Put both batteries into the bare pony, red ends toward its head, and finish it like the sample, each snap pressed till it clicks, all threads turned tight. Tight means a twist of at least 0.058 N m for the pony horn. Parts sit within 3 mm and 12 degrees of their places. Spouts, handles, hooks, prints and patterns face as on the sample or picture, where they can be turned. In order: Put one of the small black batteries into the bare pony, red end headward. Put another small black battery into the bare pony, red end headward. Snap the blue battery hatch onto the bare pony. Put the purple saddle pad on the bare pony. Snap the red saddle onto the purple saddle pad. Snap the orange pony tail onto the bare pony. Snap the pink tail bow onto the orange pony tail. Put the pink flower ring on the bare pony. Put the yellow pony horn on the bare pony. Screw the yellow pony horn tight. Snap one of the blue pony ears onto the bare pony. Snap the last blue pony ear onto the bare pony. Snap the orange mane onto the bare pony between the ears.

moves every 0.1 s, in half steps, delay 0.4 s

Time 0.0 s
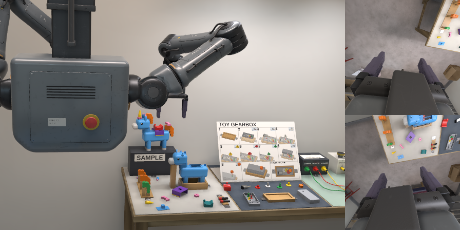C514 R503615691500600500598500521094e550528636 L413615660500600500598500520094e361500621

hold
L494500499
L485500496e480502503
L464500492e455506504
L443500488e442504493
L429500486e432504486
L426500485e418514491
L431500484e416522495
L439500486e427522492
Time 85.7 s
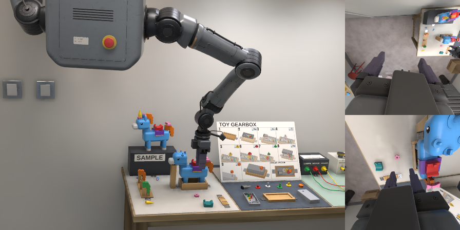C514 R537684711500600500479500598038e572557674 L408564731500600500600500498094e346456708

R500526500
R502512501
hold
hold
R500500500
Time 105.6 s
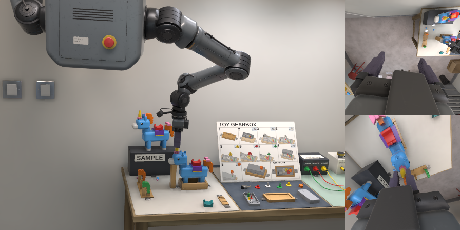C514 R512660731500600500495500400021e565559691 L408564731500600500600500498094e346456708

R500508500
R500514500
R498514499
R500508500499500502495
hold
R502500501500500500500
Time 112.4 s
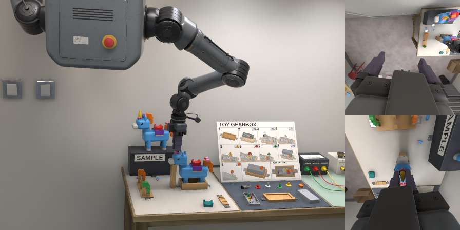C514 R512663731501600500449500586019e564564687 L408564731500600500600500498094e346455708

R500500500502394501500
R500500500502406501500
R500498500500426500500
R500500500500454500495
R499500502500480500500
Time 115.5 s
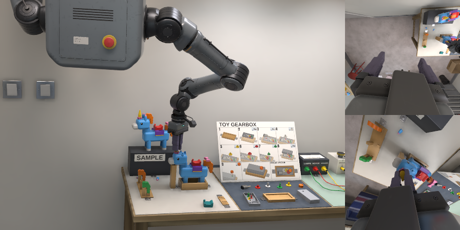C514 R512663731500600500580500560014e562569683 L408564731500600500600500498094e346455708

R500500500499594502500
R500500500499574502500
R500500500500548500500
hold
R500500500500504500500
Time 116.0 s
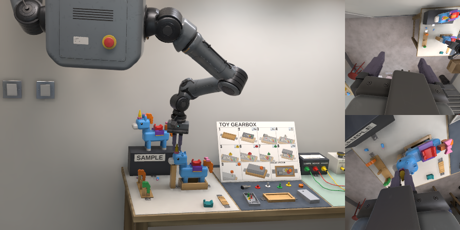C514 R512663731500600500595500468014e560573680 L408564731500600500600500498094e346455708

hold
hold
R500500500500498500510
R500500500500498500505
R500500500500500500500
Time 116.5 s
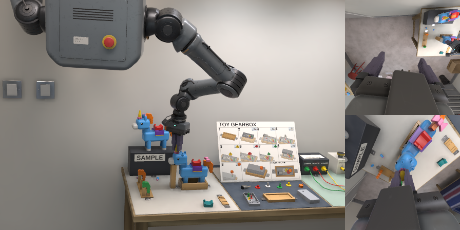C514 R512663731500600500586500448014e559574679 L408564731500600500600500498094e346455708

hold
R500500500500488500500
R500500500500466500500
R500500500500440500500
R500500500500414500500
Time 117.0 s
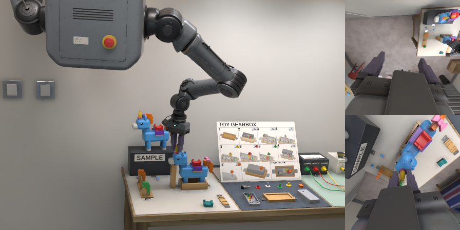C514 R512663731500600500586500449019e560574679 L408564731500600500600500498094e346455708

R500500500500398500500
R502500501500394500500
R500500500500394500500e508482515
R500500500500394500500
R500500500500394500500
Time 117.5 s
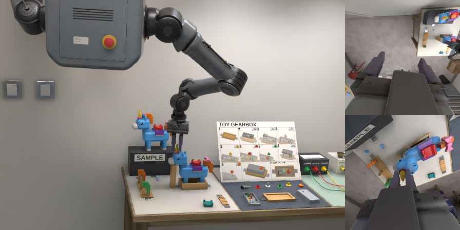C514 R512663731500600500600500510019e561572681 L408564731500600500600500498094e346455708

R500500500500394500500
R500500500500394500500
R500500500500394500500
R500500500500394500500
R500500500500394500500
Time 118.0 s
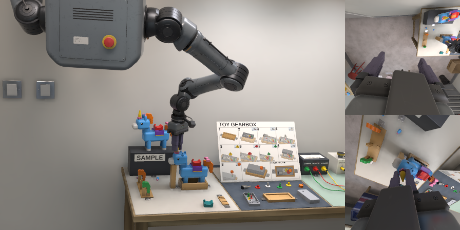C514 R512663731500600500545500589019e562568684 L408564731500600500600500498094e346455708

R500500500500394500500
R500500500500394500500
R500500500499394502500
R500500500499392502500
R502498501502392501500
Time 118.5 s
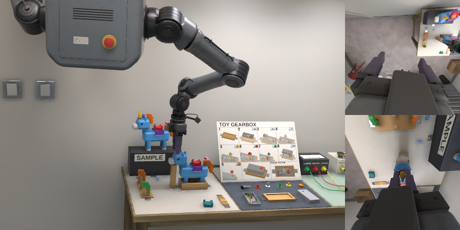C514 R512663731500600500449500586019e563565687 L408564731500600500600500498094e346455708

R500500500502394501500
R500500500500406500500
R500500500500428500500
R500500500500454500495
R500500497500480500500
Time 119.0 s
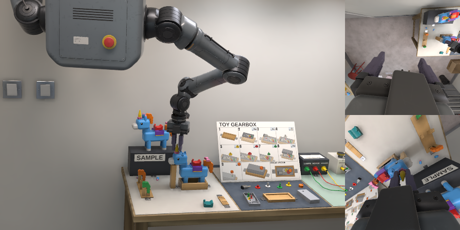C514 R512663731500600500400500494019e564562689 L408564731500600500600500498094e346455708

hold
hold
R502500501500500500495
hold
hold
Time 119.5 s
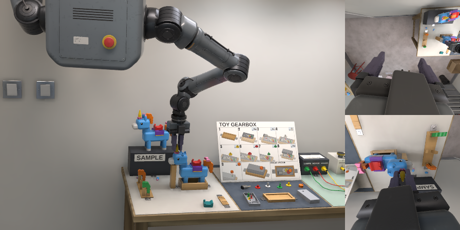C514 R512663731500600500406500465015e564561690 L408564731500600500600500498094e346455708

R500500500
R500500500500512500500
R500500500500534500500e500498503
R500500500500560500500
R500500500500586500500
R500500500500602500500
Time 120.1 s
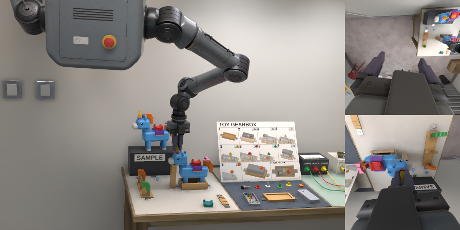C514 R512663731500600500405500469014e564561690 L408564731500600500600500498094e346455708

R500500500500606500500
R500500500500606500500
R500500500500606500500
R500500500498606499500
R500500500498606499500
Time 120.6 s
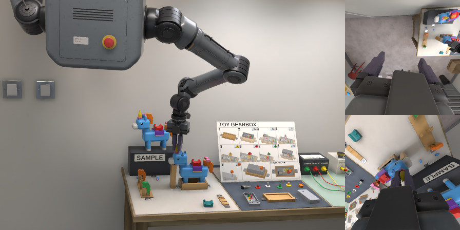C514 R512663731500600500411500546014e564563689 L408564731500600500600500498094e346455708

R500500500500606500500
R501500498500606500500
R500500500500606500500
R499500502500606500500
R500500500500606500500
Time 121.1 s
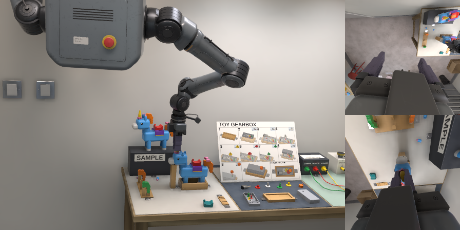C514 R512663731500600500492500600014e563566686 L408564731500600500600500498094e346455708

R500500500500606500500e496508492
R500500500500608500500
R500500500500608500500
R501500498500606500500
R500500500500606500500
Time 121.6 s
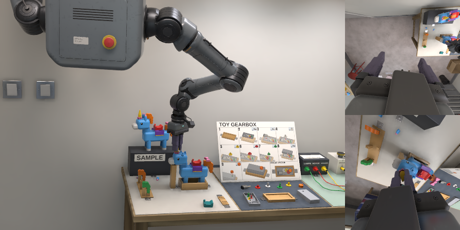C514 R512663731500600500585500552014e562569683 L408564731500600500600500498094e346455708

R500500500500594500500
R500500500500574500500
R500500500500546500510
R500500500500520500509
hold
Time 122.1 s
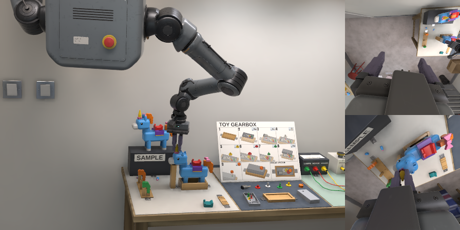C514 R512663731500600500592500462014e560573680 L408564731500600500600500498094e346455708

hold
hold
hold
hold
hold
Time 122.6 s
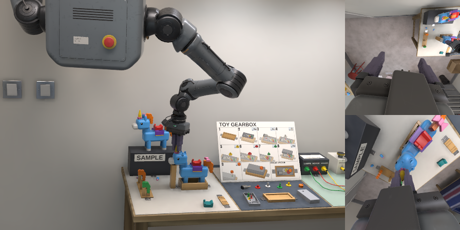C514 R512663731500600500586500449023e559574679 L408564731500600500600500498094e346455708

R500486500
R500470500500500500505e514478514
R502454501e523460525
R502444501500494500500e525452529
R496438502500476500500e521450531
R490442505500454500500e516452537
R480462514500428500500e506456549
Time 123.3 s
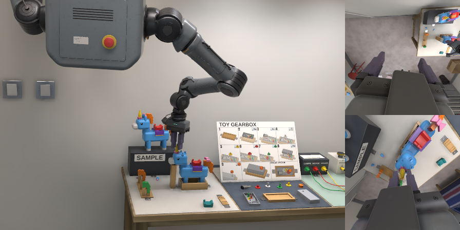C514 R512659731500600500586500449023e562570682 L408564731500600500600500498094e346455708

R469486521501408498500e494458563
R462514526501400498500e483472564
R464536524501400498500e474498549
R468548520501398498500
R472552518503398497500
